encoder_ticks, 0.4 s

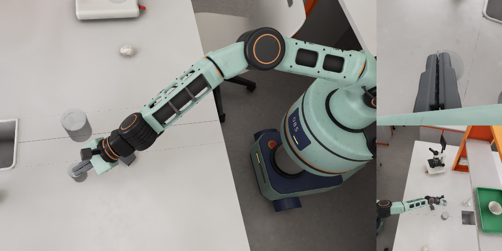R joints -162 -77 -125 57 75 -16 34, 941 103 67, 83 23 -51, 41 -87 27, 1. Torso joints 17. Camera 754 354 887, -17 -39 -90, -98 17 11
209,1169,631,2697,2902,1862,2434,1,17

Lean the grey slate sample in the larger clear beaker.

211,1179,636,2705,2911,1854,2428,16,17
